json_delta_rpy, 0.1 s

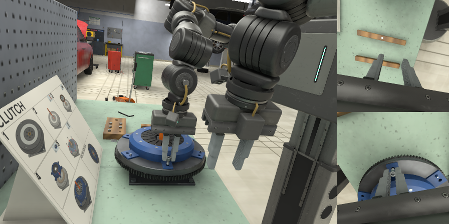R 534 9 114, 0 0 -100, 96 -28 0, 12. L 526 217 212, -4 -17 -98, -97 25 -1, 40. Base. Camera 789 509 406, -41 -86 -29, -91 39 12

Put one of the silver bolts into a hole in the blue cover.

{"right": {"position": {"x": 0.1, "y": 0.1, "z": -2.0}, "grip": 0.00}}
